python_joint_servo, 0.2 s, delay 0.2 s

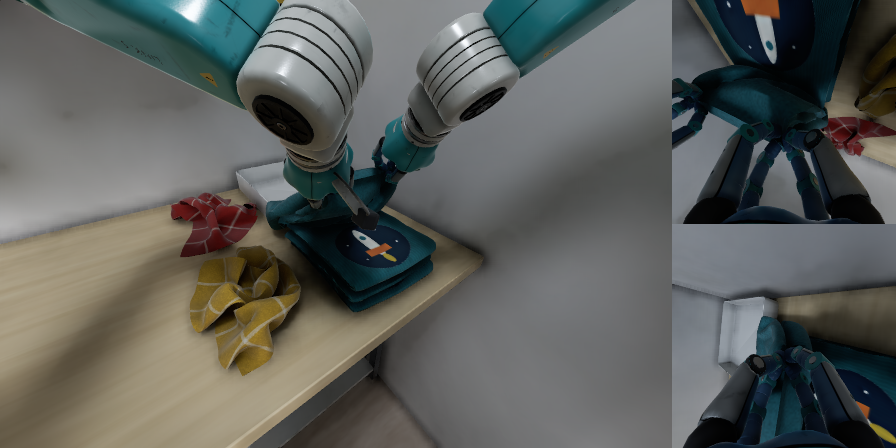R joints 103 28 -118 92 -140 43 127, 598 -54 964, 71 17 -68, -70 14 -70, 1, tips 0 -5 124, 9 0 124, 0 9 124, -11 0 125. L joints 87 28 -95 107 -143 85 -74, 502 60 962, 73 8 -68, -69 9 -72, 4, tips 0 5 123, 12 0 122, 0 -12 121, -4 0 124. Torso joints 495. Base. Head 5 32. Camera 166 8 1110, 84 7 -53, 9 -100 0
right.servo_j([1.794, 0.489, -2.058, 1.600, -2.444, 0.745, 2.220])
right.gripper.move(0.001)
right.move_thumb(0.000, -0.005, 0.124)
right.move_index(0.009, 0.000, 0.124)
right.move_middle(0.000, 0.009, 0.124)
right.move_ring(-0.011, 0.000, 0.125)
left.servo_j([1.522, 0.484, -1.666, 1.876, -2.494, 1.488, -1.295])
left.gripper.move(0.004)
left.move_thumb(0.000, 0.005, 0.123)
left.move_index(0.012, 0.000, 0.122)
left.move_middle(0.000, -0.012, 0.121)
left.move_ring(-0.004, 0.000, 0.124)
torso.move(0.495)
base.move(0.000, 0.000, 0.000)
head.move(0.088, 0.558)

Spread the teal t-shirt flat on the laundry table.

right.servo_j([1.794, 0.489, -2.060, 1.607, -2.446, 0.753, 2.220])
right.gripper.move(0.000)
right.move_thumb(0.000, 0.025, 0.099)
right.move_index(-0.030, 0.000, 0.086)
right.move_middle(0.000, -0.030, 0.087)
right.move_ring(0.030, 0.000, 0.087)
left.servo_j([1.520, 0.479, -1.668, 1.874, -2.496, 1.491, -1.291])
left.gripper.move(0.000)
left.move_thumb(0.000, -0.023, 0.100)
left.move_index(-0.024, 0.000, 0.091)
left.move_middle(0.000, 0.020, 0.094)
left.move_ring(0.034, 0.000, 0.084)
